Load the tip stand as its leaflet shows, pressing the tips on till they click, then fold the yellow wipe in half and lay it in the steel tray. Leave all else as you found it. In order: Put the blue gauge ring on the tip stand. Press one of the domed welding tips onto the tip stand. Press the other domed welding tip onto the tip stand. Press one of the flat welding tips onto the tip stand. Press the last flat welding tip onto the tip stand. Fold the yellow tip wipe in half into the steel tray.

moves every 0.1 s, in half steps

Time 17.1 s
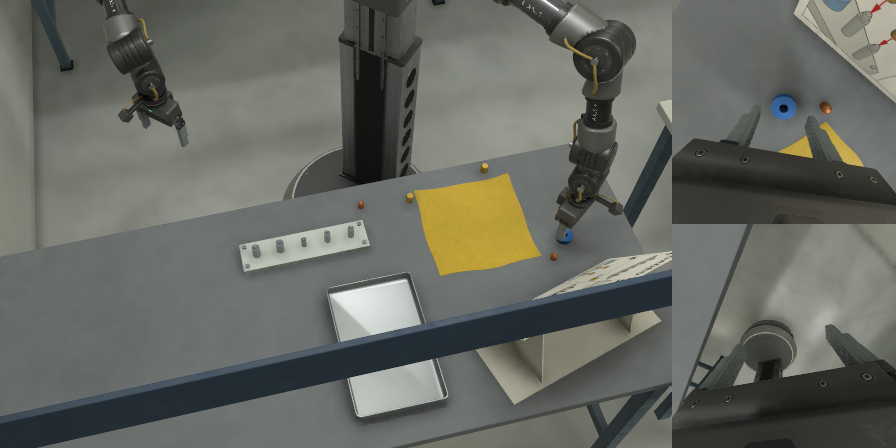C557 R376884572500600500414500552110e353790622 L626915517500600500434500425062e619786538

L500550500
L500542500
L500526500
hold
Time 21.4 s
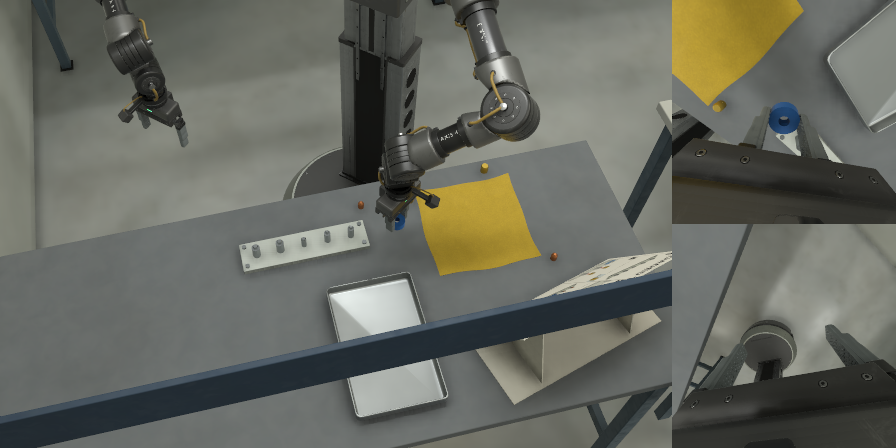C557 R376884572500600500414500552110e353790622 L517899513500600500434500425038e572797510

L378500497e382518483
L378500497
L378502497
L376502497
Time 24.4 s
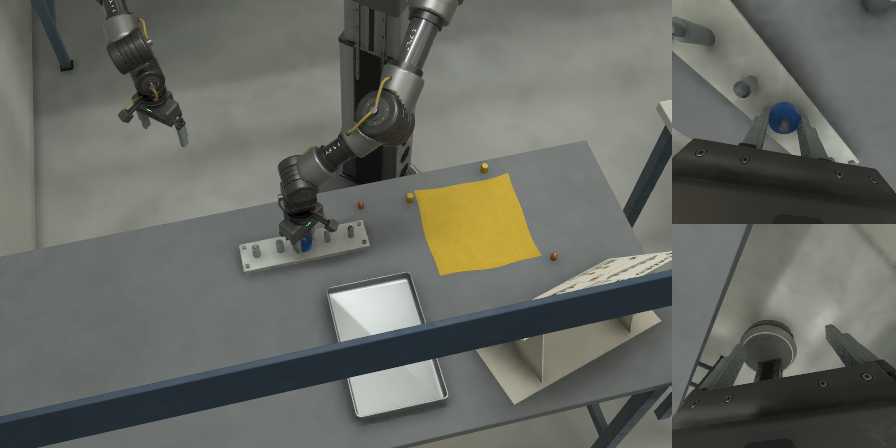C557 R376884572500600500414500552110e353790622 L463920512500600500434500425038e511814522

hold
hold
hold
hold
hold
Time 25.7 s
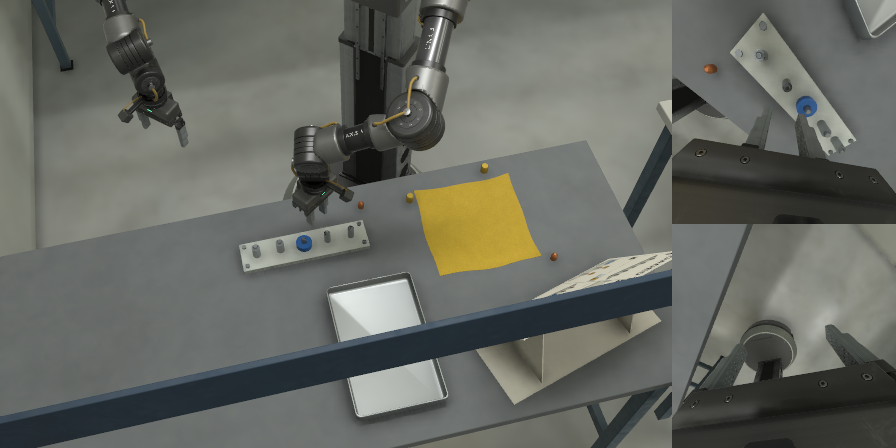C557 R376884572500600500414500552110e353790622 L474901521500600499434499425034e528805512

L586510574e566516496
L586516574
L578520568
L570528562
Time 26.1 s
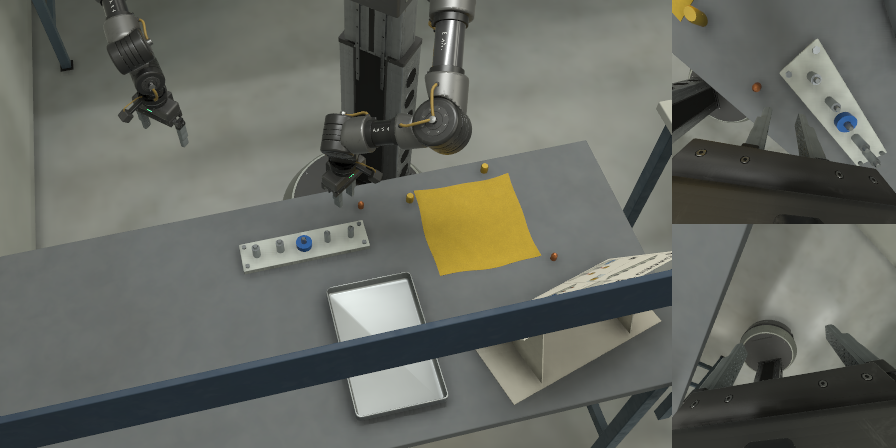C557 R376884572500600500414500552110e353790622 L490903535500600499434499425034e541809512

L555536548
L537540533
L521536519
L510526508
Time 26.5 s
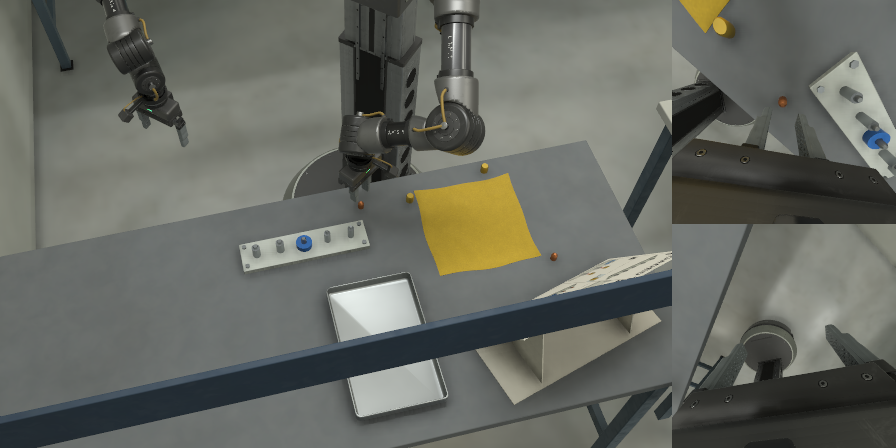C557 R376884572500600500414500552110e353790622 L498910542500600500434500425034e547815515

L502514502
hold
hold
hold
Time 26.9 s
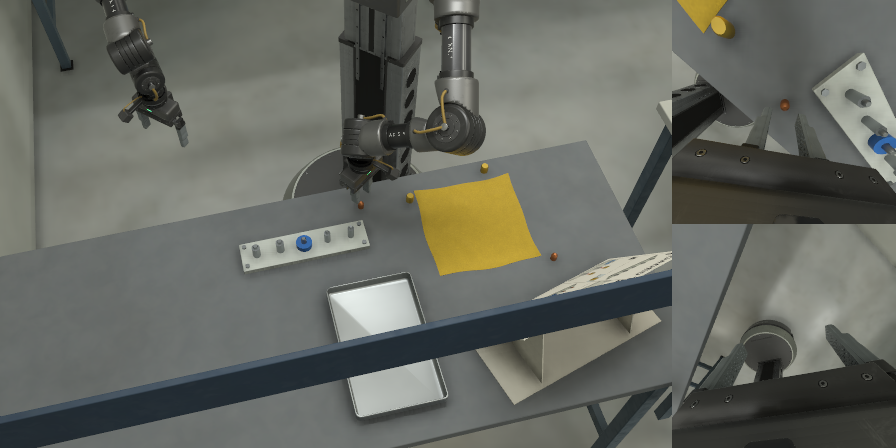C557 R376884572500600500414500552110e353790622 L499912543500600500434500425034e547816515

L498514500
L498530498
L500546500
L500548498
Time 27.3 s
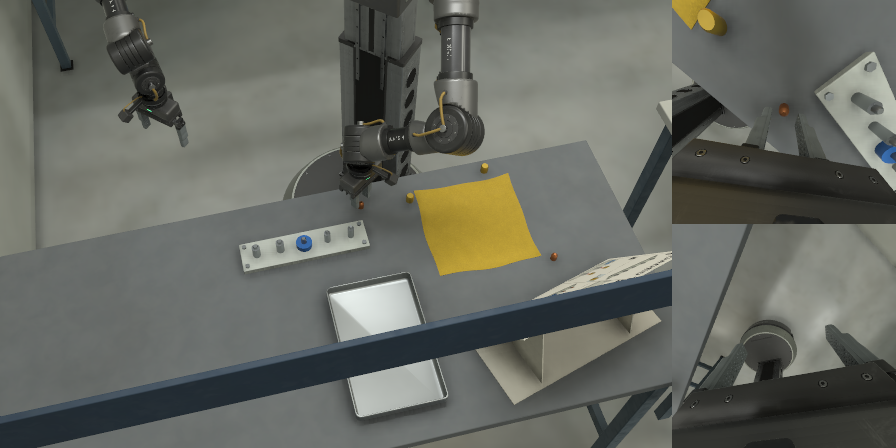C557 R376884572500600500414500552110e353790622 L499919543500600500434500425034e547818517

L502540500
L500524500
L500512500
hold
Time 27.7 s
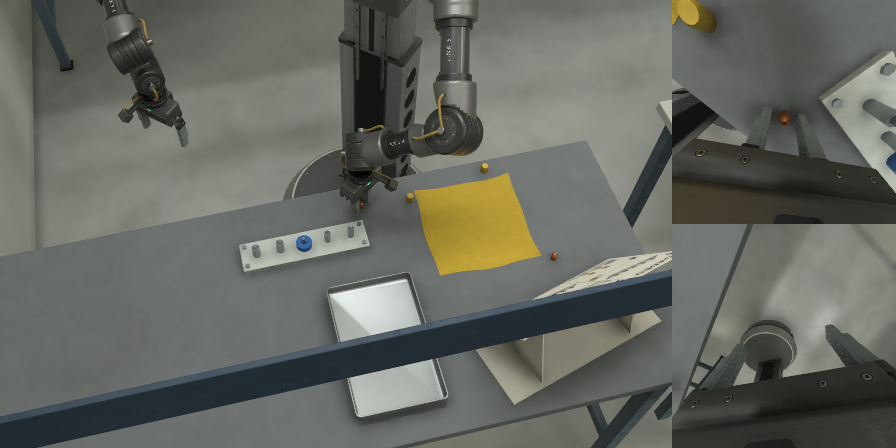C557 R376884572500600500414500552110e353790622 L499923543500600500434500425034e547822519

hold
hold
L500498500500500500466
hold
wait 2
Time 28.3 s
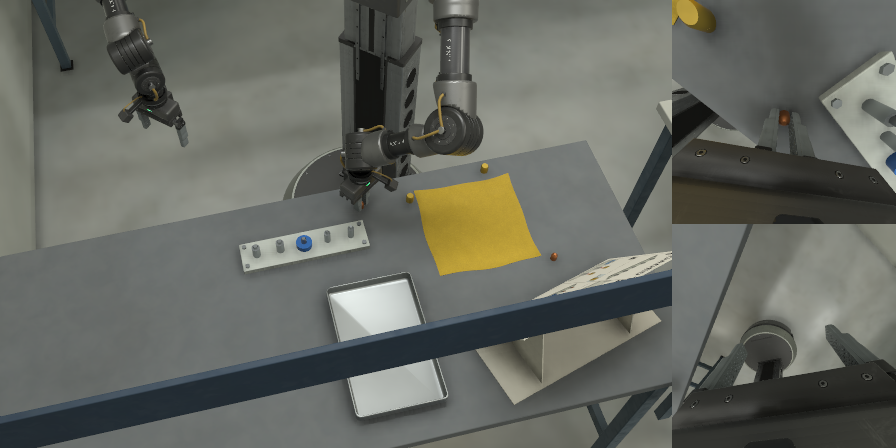C557 R376884572500600500414500552110e353790622 L499923543500600500434500425015e547822519

hold
hold
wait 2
L500476500500504500500e496482488
L500446500500508500500
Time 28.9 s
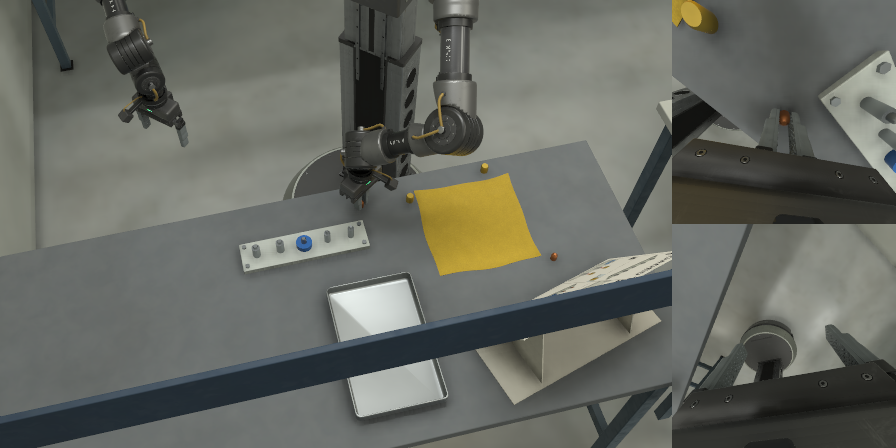C557 R376884572500600500414500552110e353790622 L499921543500600500433499426014e547821518

L494412494500516500500
L488398486500524498500
L469404459500528498500
L452424435500530498500
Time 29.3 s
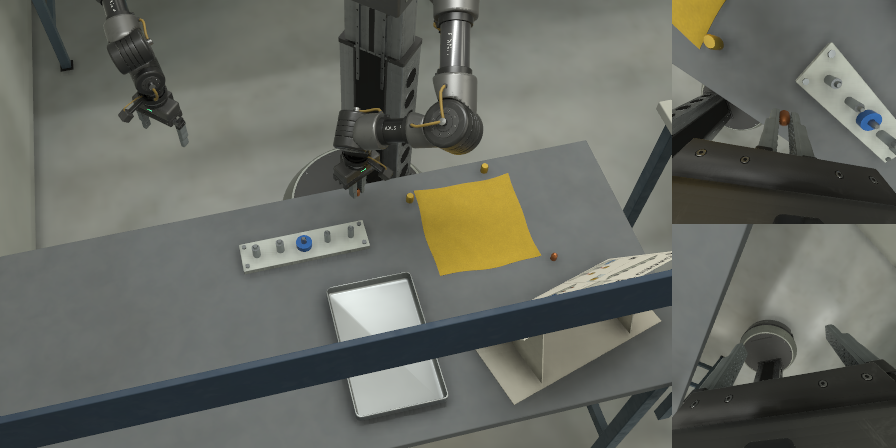C557 R376884572500600500414500552110e353790622 L495902538500600500422500437014e545810512

L436460416502528498500e455450479
L429486408500528500500e448464489
L430504410500520500500e446480496
L438512420500510502500e450490503
